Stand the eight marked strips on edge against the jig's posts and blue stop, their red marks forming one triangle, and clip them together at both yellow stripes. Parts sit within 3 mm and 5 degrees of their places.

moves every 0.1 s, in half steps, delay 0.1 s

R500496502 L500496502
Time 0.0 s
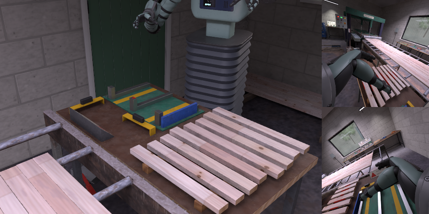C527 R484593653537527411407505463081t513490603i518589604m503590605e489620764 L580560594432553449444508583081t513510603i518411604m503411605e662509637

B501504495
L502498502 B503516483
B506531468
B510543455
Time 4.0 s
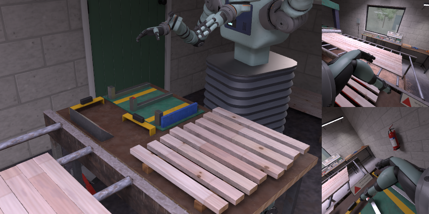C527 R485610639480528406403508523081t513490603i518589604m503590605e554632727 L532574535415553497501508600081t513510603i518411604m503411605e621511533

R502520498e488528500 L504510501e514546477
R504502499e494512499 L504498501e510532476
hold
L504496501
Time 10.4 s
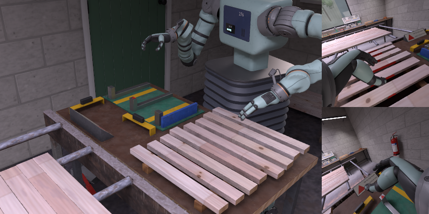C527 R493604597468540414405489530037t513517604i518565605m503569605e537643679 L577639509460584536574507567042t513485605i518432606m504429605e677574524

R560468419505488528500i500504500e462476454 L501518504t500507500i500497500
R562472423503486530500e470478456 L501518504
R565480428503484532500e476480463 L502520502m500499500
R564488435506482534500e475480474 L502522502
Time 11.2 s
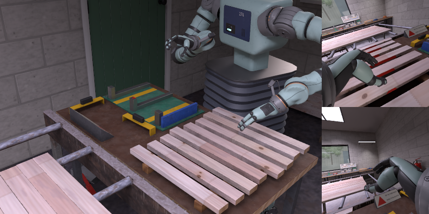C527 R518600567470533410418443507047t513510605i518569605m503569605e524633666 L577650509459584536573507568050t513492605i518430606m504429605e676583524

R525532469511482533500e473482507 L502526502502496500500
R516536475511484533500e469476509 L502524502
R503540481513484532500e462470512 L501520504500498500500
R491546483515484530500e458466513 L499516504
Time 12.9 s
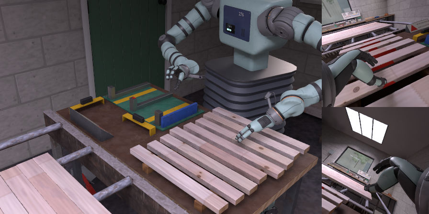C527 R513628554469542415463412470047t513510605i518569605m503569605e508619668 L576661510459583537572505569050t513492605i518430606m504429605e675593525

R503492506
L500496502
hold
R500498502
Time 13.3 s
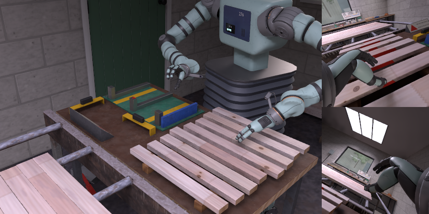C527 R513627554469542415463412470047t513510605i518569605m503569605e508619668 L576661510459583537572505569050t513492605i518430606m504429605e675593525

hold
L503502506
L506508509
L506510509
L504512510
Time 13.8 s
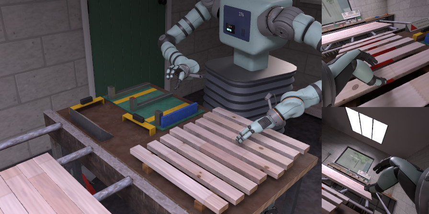C527 R513627554469542415463412470047t513510605i518569605m503569605e508619668 L577663511459583537572505569050t513492605i518430606m504429605e676595526

L501512508
L501510504
L499510504
L499508504
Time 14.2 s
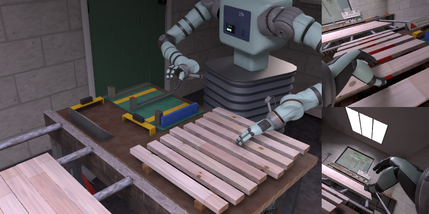C527 R513627554469542415463412470047t513510605i518569605m503569605e508619668 L577666511458583537572505569049t513492605i518430606m504430605e675597527

L501504504500498500500
hold
hold
L500508502t500498500i500501500m499501501
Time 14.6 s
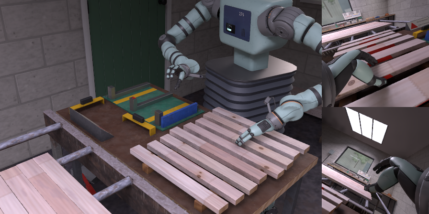C527 R513627555469542415463412470047t513510605i518569605m503569605e508619668 L577666511458583536571506570050t513492605i518430606m504429605e676599528

L501512504t500495500i500504500m499505501
L501512506
Lt500495500i500504500
Lt500496500i500505500m499505500
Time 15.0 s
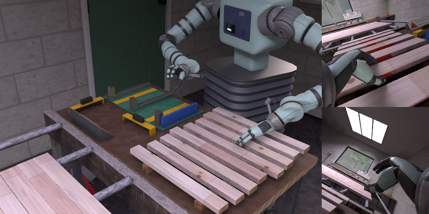C527 R513627554469542415463412470047t513510605i518569605m503569605e508619668 L577669512458583536571506570041t513487605i518434606m504434606e676601529

Lt500496500i500505500m500506500
Lt500501500i500503500m500506500
Lt501486497i500509498m500505498
L503496504t502470491i499518495m500509497
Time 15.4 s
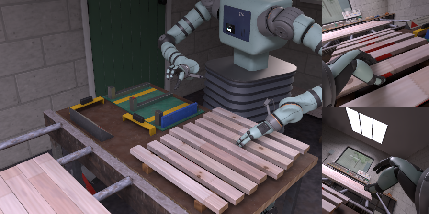C527 R513627554469542415463412470047t513510605i518569605m503569605e508619668 L577668512458583537571505570039t513488605i518437606m504437606e675600528

Lt504457483i499525491m500512495
Lt504460484m500513496
Lt505459483i500527491m501515495
hold
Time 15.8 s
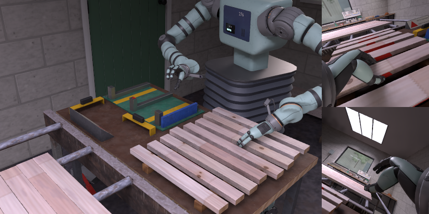C527 R513627554469542415463412470047t513510605i518569605m503569605e508619668 L577669512458583537571505570035t513485604i517437605m503437605e675600528

L500492502
L500476502
L499456504
L485442507504500497500
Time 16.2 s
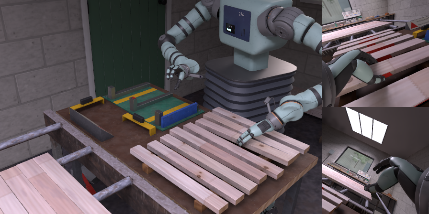C527 R513627554469542415463412470047t513510605i518569605m503569605e508619668 L577662512458583537571504570035t513485605i518437605m504436605e677598528

L465438510509498492500
L443446513514496486500
L428456518519494483500
L423462523521494480500
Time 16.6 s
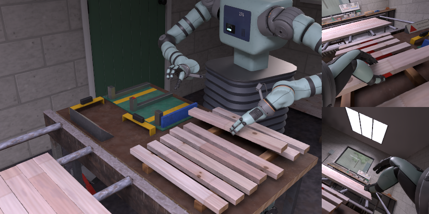C527 R513627554469542415463412470047t513510605i518569605m503569605e508619668 L564652515467582546568488572035t513485605i518437605m504436605e669597521

L421464527521494480500
L424464529521494480500
L426466531521494482500
L425466535521494482500
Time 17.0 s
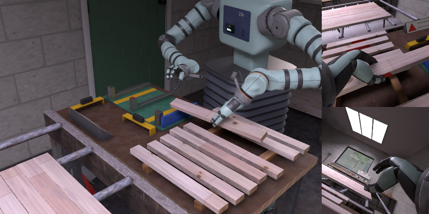C527 R513627554469542415463412470047t513510605i518569605m503569605e508619668 L549647521475579556562468571035t513485605i518437605m504436605e649597511

L421466537521494480500
L415466540523494480500
L412468545523494480500
L413468549523494480500
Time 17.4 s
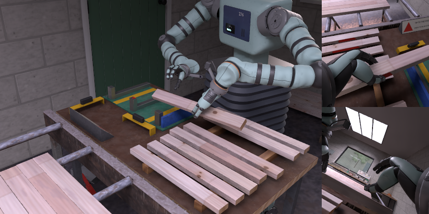C527 R513627554469542415463412470047t513510605i518569605m503569605e508619668 L529640531486570570551444566035t513485605i518437605m504436605e625600506

L417470548523494480500
L434474539517496483500
L454480530512496490500
L478488516
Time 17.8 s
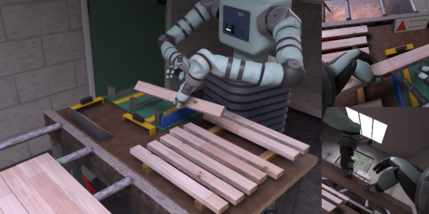C527 R513627554469542415463412470047t513510605i518569605m503569605e508619668 L515636539491562578541431559035t513485605i518437605m504436605e604599508

L495492505502500500500
hold
L502496502
hold
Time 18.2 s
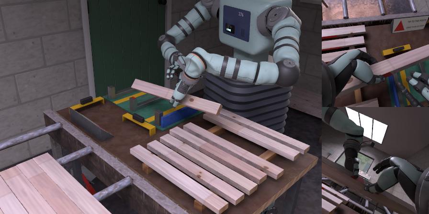C527 R513627554469542415463412470047t513510605i518569605m503569605e508619668 L515636539492561579541430559035t513485605i518437605m504436605e603599508

hold
R499504494t500506500i500494500m500495500
R497514484498500500500t500512500i500489500m500489500
R498522474494502501500t500512500i500488500m500488500
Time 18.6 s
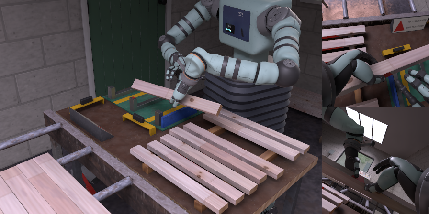C527 R512629552469542414463412471038t513514605i518564605m503565605e509620666 L515636539491561578541431559035t513485605i518437605m504436605e603599508

R497524468494502503500t500512500i500488500m500488500
R498520474496500503500t500503499i500498499m500499499
R497514482496500501500t501516495i500490497m500495498
R499506492t503528488i499483493m500492496
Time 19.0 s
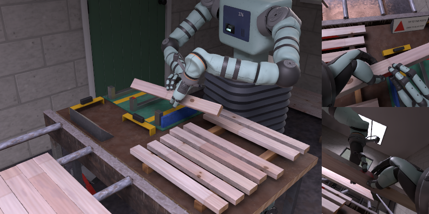C527 R511634546468538413464410474020t513524604i518555604m503556604e514622660 L515636539491561578541431559035t513485605i518437605m504436605e603599508

R500500500t505536481i499476490m500487495
Rt505533483
Rt505533483i499476489m501487495
hold
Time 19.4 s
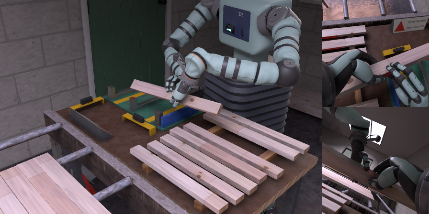C527 R511634546468538413464410474015t513527603i519554605m503555604e514623660 L515636539491562578541431559035t513485605i518437605m504436605e603599508

hold
Ri497476489
Lt506460483m499516495
L501496506500500500500t505468489i499521494m499512496
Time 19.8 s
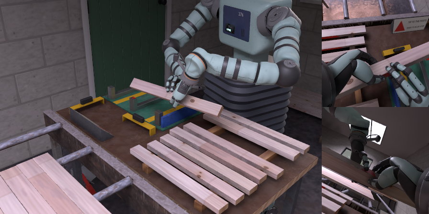C527 R511634546468538413464411474015t513527603i518554604m504555604e514623660 L515636539491562578541431559035t513485605i518437605m503436605e604599508

R498496502 Lt501489498i499507499m500504499
L499496506t499500500i500499500m501499500
R498496502 Lt499501500i500499500m501499500
R497496505 L499496504t499502500i501499500m501499500
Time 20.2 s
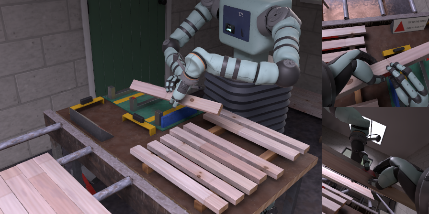C527 R511635546468538413464411474015t513527603i517553604m504555604e514622660 L515636539491562578541431559040t513486605i518434605m504434605e603599508

R485496517e488490510 L497484492t500502500i500499500m500498500
R469498534502502500500e478488528 L498472474t500506499i500495500m500495500e496492499
R455504556507502495500e468486552 L506476452493502505500t500508499i500492500m500492500
R447508574512502488500t505532483i499479490m500489495e463480571 L516490437486504511500t500505500i500494500m499494500
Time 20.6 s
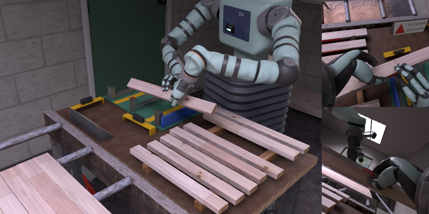C527 R503636555469542415461413471015t513526604i518553604m504554604e509620667 L515632531490564576544434561052t513493604i518429605m504428605e604597507

R450508577519502481500e464472575 L527508431480506515500t500502500i500499500m499498500
R458508576522502476500t505531484i498480491m500490496e465464573 L538526427475508518500t500499501m499502500
R462510575524504476500t505531485i495482492e469458568 L544536426471508521500
R462510575526504475500e470450564 L542538426471508521500t500499500m500502500
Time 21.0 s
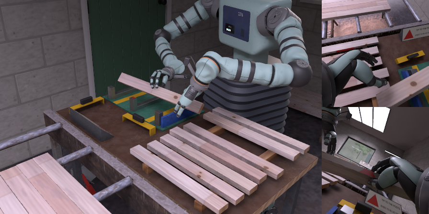C527 R495639570475559423448425459015t512526604i519552604m504554604e502613683 L522638516485574565554451568052t512493605i518429605m503428605e616600506

R462512575526504473500e471442560 L542538426471508521500t500499500
R462512573524502474500t507531485m500491496e474436553 L540538426471508521500
R460512574524502476500e478432550 L541538428473508521500
R460512574526504475500e481428544 L539538433473508519500
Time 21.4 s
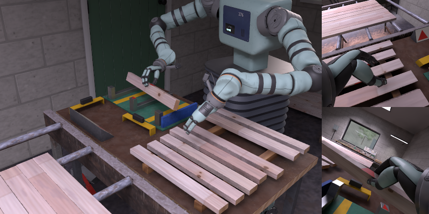C527 R486643586487576437434446448014t514525604i513552604m503551603e496599696 L530647498476583550565475572051t513492605i518429605m503429605e630605509

R460512574526504473500t502531485i504480492m501494498e486424537 L538536435475508518500
R460512574526504475500e489422532 L537532439476506516500
R461522571525502478500e492432524 L534530446478506516500
R466534564523502478500t501529486i497482492m500493497 L527530453480506513500
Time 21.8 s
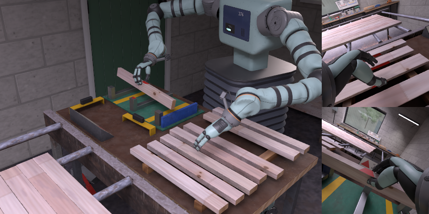C527 R478648602501588453425470442014t511526603i522551604m504555605e494584703 L538655484468587537571497571050t513492605i518429605m503429605e637609512

R477536544514502486500t505527488i495485494m499490496 L519530466486504511500
R490534524507502495500t507525489i496486494m499489495 L511530482491502506500
R498522512m500490495 L505518495
Rm501491496
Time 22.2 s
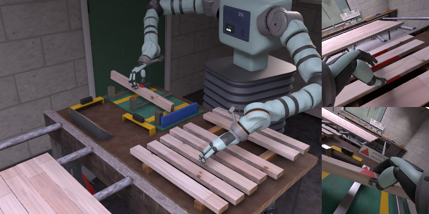C527 R475656609507591459422479441015t512526603i517553605m503554604e494583704 L541662478464588531572506569050t513492605i518429605m503429605e638613514

R500496502 L502496502
Rt505528487i500482492 L502496502
Rt505529486i500481491m500491496
Rt505532485i499478491m500488496
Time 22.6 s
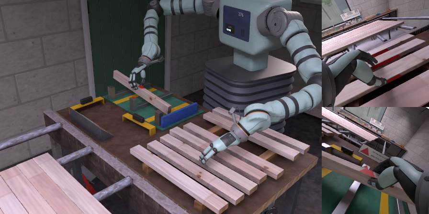C527 R475656609507591459422479441014t512526603i519552604m503554604e494583704 L541662478464588531572505569050t513492605i518429605m503429605e638613514

hold
hold
Rt506531486i496481492
Rt506528489i496485494m501491496
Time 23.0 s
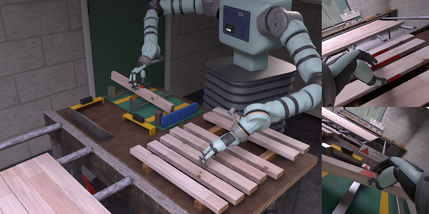C527 R475656609507591459422479441014t511525604i519551605m503553605e494583704 L541662478464588531572505569050t513492605i518429605m503429605e638613514

Rt506524491i498487495m501492497
R500496500t505521493i501488496m501494498
Rt501518494i501489496m500497498
Rt500516495i500491497m500497499
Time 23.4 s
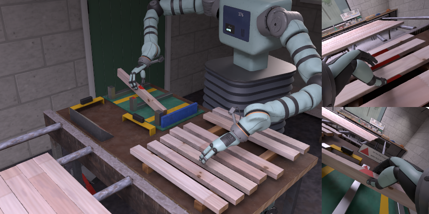C527 R475656609507591459422479441015t515525605i517552605m503552605e494583704 L541662478464588531572505569050t513492605i518429605m503429605e638613514

Rt500515496m500498499
Rt501517495m500497499
Rt502520493i499489496m500495498
R501500504498498498500t502519493 L501498504
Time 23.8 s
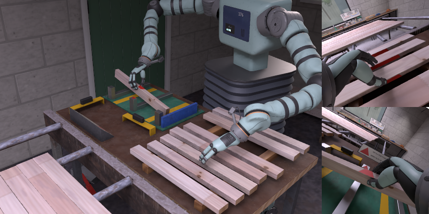C527 R475656609507591459422479441015t513525605i518552605m503553605e494583704 L541662478464588531572505569050t513492605i518429605m503429605e638613514

R497506505493494493500 L501504506
R493514505488492490500t502519493i500488496 L499510508
R489518508484490488500t502521492i500487495 L499512508
R491520508486492488500m501494497 L499510506
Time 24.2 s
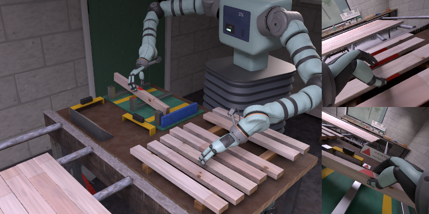C527 R473659609515587453424480438015t513525604i518553605m503553605e496588706 L540664479464588531572505569050t513492605i518429605m503429605e638615515

R498520502491494493500 L501508506
R506518497493496497500t502522492i499487495 L501508504
R509514494t503523491i499486494m500493497 L500508502
R507506495t503524490i499485494 L500504502
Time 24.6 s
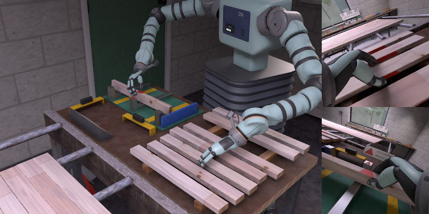C527 R474664608520584449426479436015t513525604i518552605m504553604e498595707 L540666480464588531572506569050t513492605i518429605m504429605e637616516

R506502497
hold
Rt503525490 L500502502
hold
Rt502514495i499491497m500496498 L500504502502500500500t500496500i500505500m500505500
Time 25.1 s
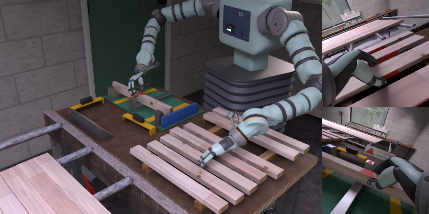C527 R474664608520584449426479437015t513525604i518552605m503553604e498595706 L540666480463588530572506569050t513492605i518429605m504429605e637616516

R500494500t500501500i500499500m500499500 L503510504
R502494500500502502500t500499500i500501500m500501500 L503512504t500496500i500505500
R504494497499506508500t500499500i500502500m500502500 Lt500496500i500505500m499505500
R508494497497510517500t500499500i500502500m500503500 L502498502t500496500i500505500m500505500
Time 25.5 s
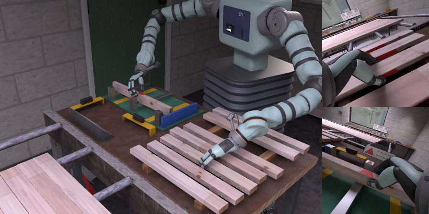C527 R474664607517584449425477438019t512522605i518554605m503554605e498596707 L540669480464588531572506569041t513488605i518434605m504435605e637617517

R512494496496514525500t500498500i500503500m500503500 Lt500501500i500505500m500505500
R513492494495516529500t501492499i500508500m500508500e526550510 Lt500494499m500501499
R513492492495518531500t501487500i500516500m500513501 Lt502477495i499513497m500506498
R513494492495518531500i500512500 L500496502t503462487i499521493m500510496
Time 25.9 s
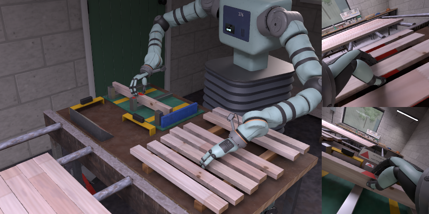C527 R476663606493584446425460448033t513516604i518562605m503562605e504607709 L541669480464588531572506569038t513487604i518437606m503437605e637617517

R511496492495516529500t500493500 Lt504459484i499525491m500513496
R505496491496512523500m501503500 Lt504459484i499527491m500515496
R498496486496508513500
R489498482497504507500 Li499527490
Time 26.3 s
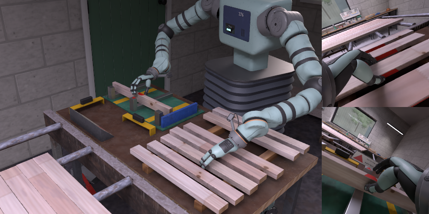C527 R476662603474579445428446456047t513510604i518569605m503569605e509616708 L540669480464588531572505569036t512485604i518438605m503437605e637617517

R482498477 Lm501515495
R482496477 L500488502
R487496480 L500470502
R493496481t500501500e490494477 L499452508t506459483i497526491
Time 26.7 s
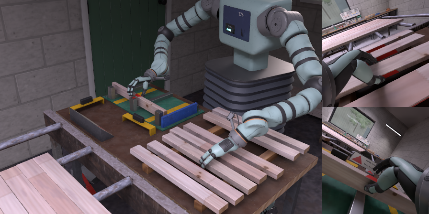C527 R472662597473579445429445457048t513509604i518569605m504569605e508617702 L540665480464588531572505569035t511486604i520439605m504437605e638616516

R495496485e490494479 L495440519503498495500
R503494495 L489440532509498490500
R518488511 L481452546514496488500
R529470513 L473460557518496485500
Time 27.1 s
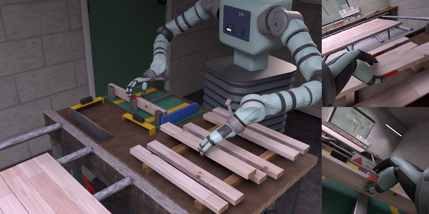C527 R474660597473579445428445457047t512509604i518569605m504569605e507616701 L537654488470588537570494571035t511486604i520438605m504437605e638609512

R535442500498498502500 L470464566519496483500
R543430479493494505500e491488497 L469462572521494482500t508459483
R552436457488492510500e496506476 L468462578523494480500
R558448444484490515500e504522463 L465462581525494478500
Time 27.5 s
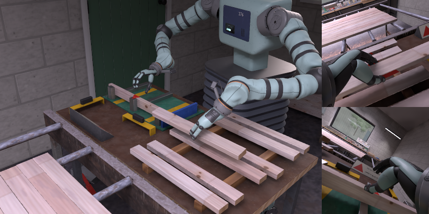C527 R482648592471575440432440457047t512510604i518569605m504569605e506615701 L531648502479585548565476572036t513486605i519438605m504437605e630605509

R561456437482488515500e511530454 L463464585526494475500
R562458433482488515500e514530449 L462464587526494475500
R562460435482488515500e513528445 L462466587527494477500
R562460435482488515500e513524443 L462470587527492477500
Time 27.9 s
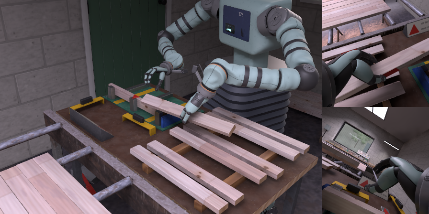C527 R495639576469563429444427460047t512510604i518569605m504569605e508621690 L523641521491577563555451568035t515486605i519438605m504438605e615602507

R562462435483488517500e514520439 L463472585527492477500
R560462435481486517500e516516439 L468474574523494480500
R559464438482486515500e516512439 L477480557518496485500
R554468444484490513500e515508443 L488486536511498492500
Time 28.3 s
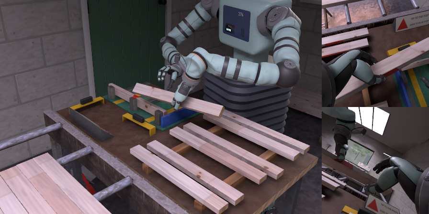C527 R508631561469549418457416466047t512510604i518569605m504569605e512625677 L516636537499566575543433560035t515486605i519438605m504438605e601599509

R540476459488492510500 L497492517
R526484475493494507500 L501496504502500500500t503459483
L500496502
R502496502
